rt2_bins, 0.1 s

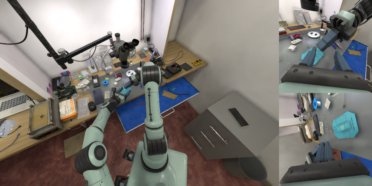R 229 -532 96, 70 44 -56, -44 -36 -83, 4. L 219 -499 94, -15 -94 -31, -99 16 1, 60. Camera -23 -69 753, 16 -54 -82, -96 -28 0

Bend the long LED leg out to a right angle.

0 128 128 128 128 128 128 243 128 128 128 128 128 128 92
